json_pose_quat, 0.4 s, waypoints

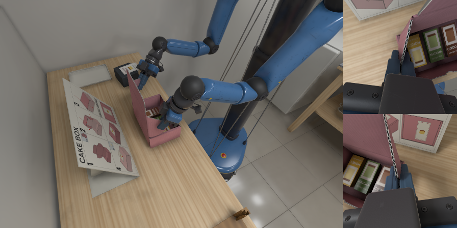R 598 -200 159, 72 27 -64, 36 -93 0, 7. L 636 69 179, 35 -24 -91, -58 -82 0, 7. Base. Camera 848 413 745, -38 -51 -77, -83 56 4
{"right": {"position": [0.598, -0.200, 0.159], "rotation": [0.075, -0.891, -0.166, -0.415], "gripper": 0.007}, "left": {"position": [0.636, 0.069, 0.179], "rotation": [0.064, 0.931, -0.295, 0.207], "gripper": 0.007}, "base": [0.000, 0.000, 0.000]}

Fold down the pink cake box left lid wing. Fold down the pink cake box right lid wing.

{"right": {"position": [0.595, -0.183, 0.157], "rotation": [0.013, -0.905, -0.033, -0.424], "gripper": 0.006}, "left": {"position": [0.628, 0.054, 0.178], "rotation": [0.035, 0.963, -0.157, 0.218]}}
